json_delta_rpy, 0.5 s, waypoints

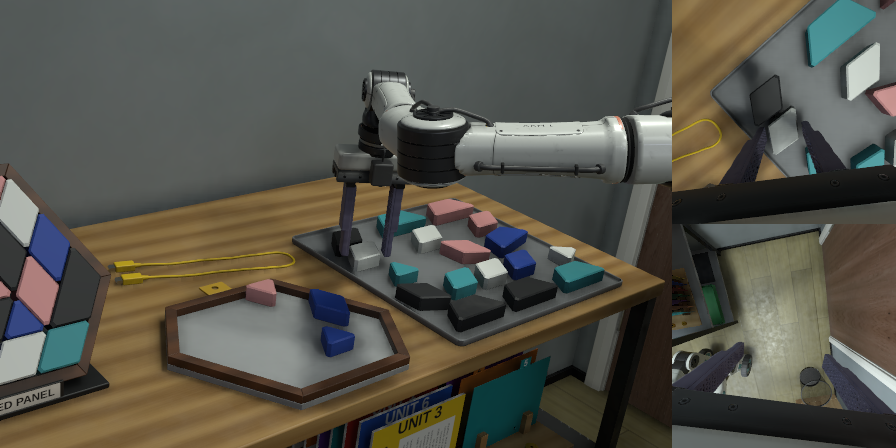R 483 -473 226, 0 0 -100, 0 -100 0, 128. L 479 441 32, 0 0 -100, -21 -98 0, 58. Base. Camera -821 1101 692, 83 -39 -39, -37 -92 11

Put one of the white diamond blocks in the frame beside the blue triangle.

{"left": {"position": {"x": 0.0, "y": 0.0, "z": 0.2}, "rotation": {"roll": 0.1, "pitch": 0.1, "yaw": 0.0}, "grip": 0.28}, "base": {"forward": 0.3, "left": -0.5, "turn_left": 0.1}}
